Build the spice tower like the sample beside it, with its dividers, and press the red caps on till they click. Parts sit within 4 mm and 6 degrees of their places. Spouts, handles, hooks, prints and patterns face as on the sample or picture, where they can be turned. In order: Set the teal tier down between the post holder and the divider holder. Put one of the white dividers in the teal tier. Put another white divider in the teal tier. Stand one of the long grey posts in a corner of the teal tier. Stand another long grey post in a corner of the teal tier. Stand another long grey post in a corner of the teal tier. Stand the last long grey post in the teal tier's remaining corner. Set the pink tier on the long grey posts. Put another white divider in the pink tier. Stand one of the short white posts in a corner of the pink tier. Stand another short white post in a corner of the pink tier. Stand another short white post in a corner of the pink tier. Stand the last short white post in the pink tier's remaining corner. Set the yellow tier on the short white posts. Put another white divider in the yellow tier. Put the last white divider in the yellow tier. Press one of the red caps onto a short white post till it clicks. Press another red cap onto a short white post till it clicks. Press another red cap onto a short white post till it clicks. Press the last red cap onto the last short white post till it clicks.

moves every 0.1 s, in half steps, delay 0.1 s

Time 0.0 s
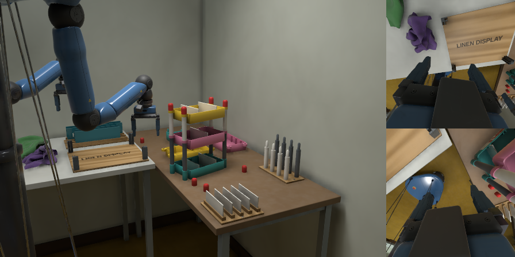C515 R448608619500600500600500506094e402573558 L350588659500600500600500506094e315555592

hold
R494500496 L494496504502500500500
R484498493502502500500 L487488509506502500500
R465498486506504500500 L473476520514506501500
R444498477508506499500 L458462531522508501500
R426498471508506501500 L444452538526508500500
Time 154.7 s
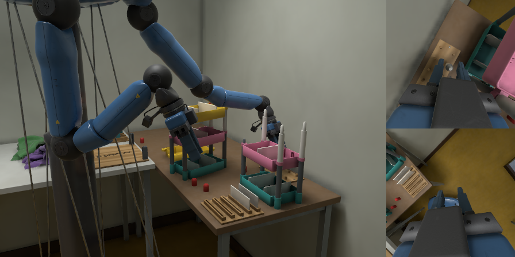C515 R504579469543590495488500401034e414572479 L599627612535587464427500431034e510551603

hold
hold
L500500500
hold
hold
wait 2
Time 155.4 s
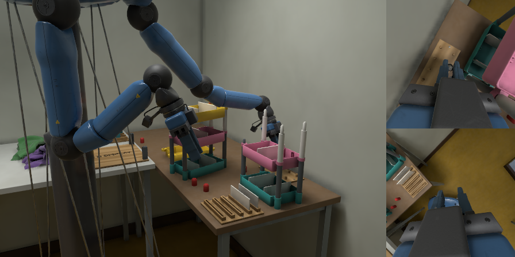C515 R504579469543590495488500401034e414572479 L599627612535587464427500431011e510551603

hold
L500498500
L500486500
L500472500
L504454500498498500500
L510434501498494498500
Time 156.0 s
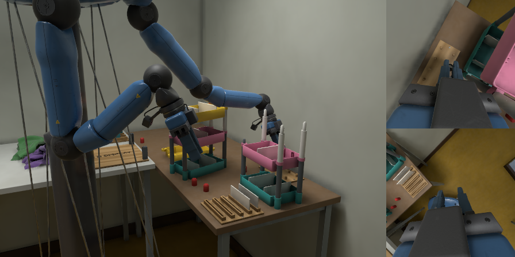C515 R504579469543590495488500401034e414572479 L600623612535587464428500431010e508552602

L522420501498486496500
L532414498496480496500
L527408490494474496500
L511406479496470498500
L488414469500470502500
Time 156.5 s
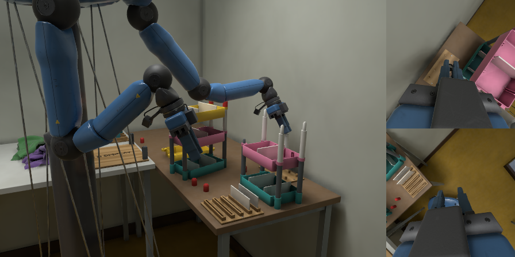C515 R504579469543590495488500401034e414572479 L606599611543584468442500419010e505555599

L469422460500470504500
L455430453500470506500
L445438451503472508500
L435448454503472508500
L427454459502470506500
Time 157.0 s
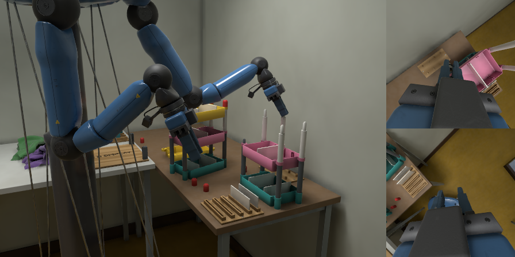C515 R504579469543590495488500401034e414572479 L595579600547587483467499406010e496562590

L420464469502468504500
L413472479500466504500
L407484488500466502500
L406494498500468498500
L412502506500470496500
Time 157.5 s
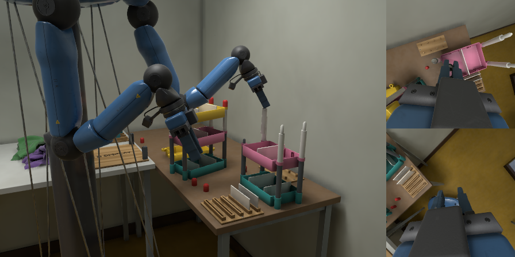C515 R504579469543590495488500401034e414572479 L571571593548588499499500400010e478570583

L424508509500474498500
L450516507500484498500
L476520504500492500500
L492514503
hold
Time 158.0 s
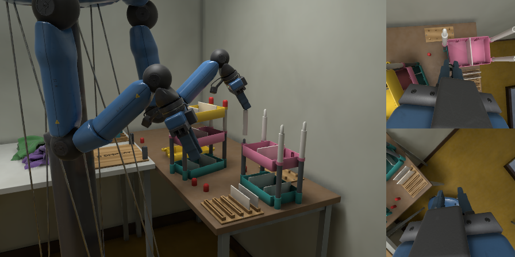C515 R504579469543590495488500401034e414572479 L556574595549587507516499401010e465572581

hold
hold
L498506500502500498500
L498514500
L498518498
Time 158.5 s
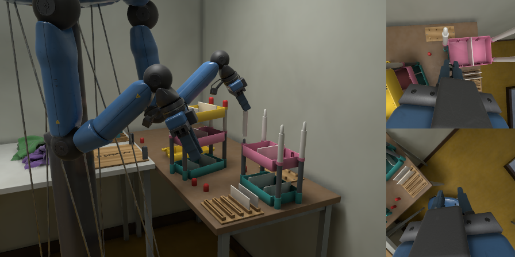C515 R504579469543590495488500401034e414572479 L556575595550586508516500401010e463572580

L500518500
L500522500
L500524500
L500528500
L500534500
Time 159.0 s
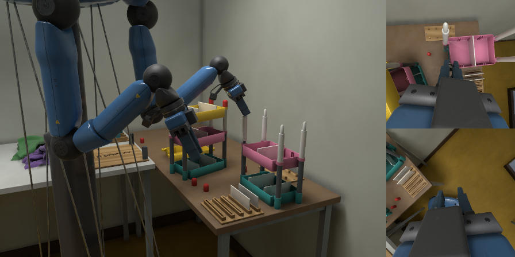C515 R504579469543590495488500401034e414572479 L556580595551586508516500401010e460572580

L500536500
L502534500
L502532500
L502530502
L504516502
